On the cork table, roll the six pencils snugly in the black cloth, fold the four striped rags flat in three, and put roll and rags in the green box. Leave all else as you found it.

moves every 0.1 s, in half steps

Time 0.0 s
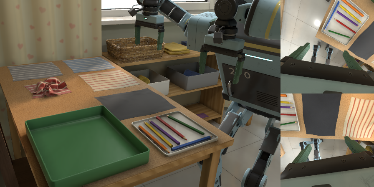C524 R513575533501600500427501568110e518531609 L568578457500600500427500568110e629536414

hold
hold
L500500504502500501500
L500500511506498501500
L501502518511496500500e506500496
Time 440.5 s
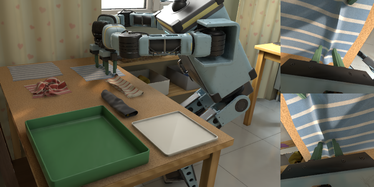C524 R452630625501600499414500448033e482572697 L468629597500600500585500552034e495572525

R500508500500500500495 L500508500498500499494
L500506500
hold
hold
R500508500500500500494 L500508500500500500494
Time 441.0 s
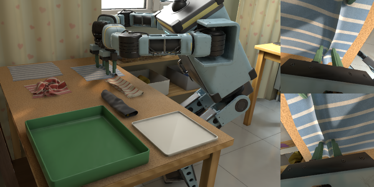C524 R452630625501600500414500448028e482572697 L468629597500600500585500552028e495572526

hold
R500506500
hold
R500508500500500500494 L499508497500500500494
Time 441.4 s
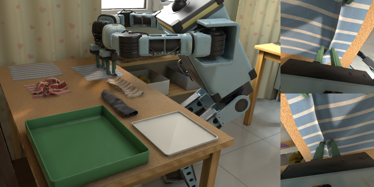C524 R452630625500600500414500448017e482572697 L468629597500600500585500552017e495572526

hold
hold
R499506502
R499508502501500498494 L500506500498500499494
hold
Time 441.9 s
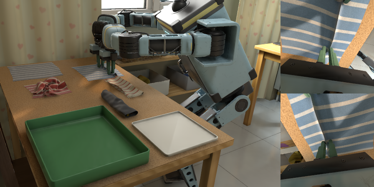C524 R452630625501600500414501448011e482572697 L468629597500600500585500552012e495572526

L498508499
R500506500
R500506500498500499496 L498508499500500500496
R500508500
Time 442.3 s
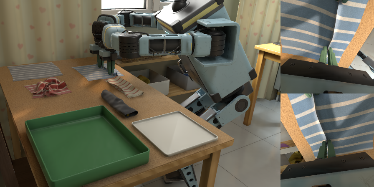C524 R452630625501600499414500448006e482572697 L468629598500600500586500552006e495572526

R499508502500500500500 L499508497
hold
R499508502500500500495
hold
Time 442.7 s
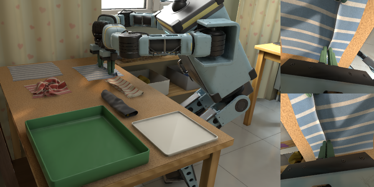C524 R452630625500600499414500448002e482572697 L468629598500600500586500552006e495572525

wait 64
L498500499500500500500
hold
L500502500500500500495
hold
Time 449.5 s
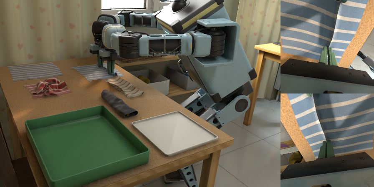C524 R452630625501600499414500448002e482572697 L468629597500600500586500552003e495572525

hold
hold
L497502501500500500508
hold
